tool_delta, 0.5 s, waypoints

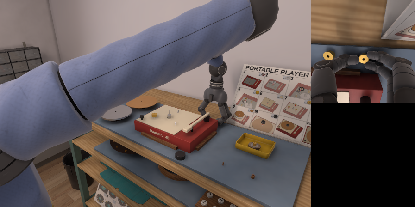R 262 491 922, -1 100 0, 75 1 -66, 15, tips 0 -21 158, 15 18 160, -15 15 160. Base. Camera 506, -1 39 92, 100 3 0

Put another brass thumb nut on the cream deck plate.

R497498468500500502485t500504499i500495498m500497499 B500500500
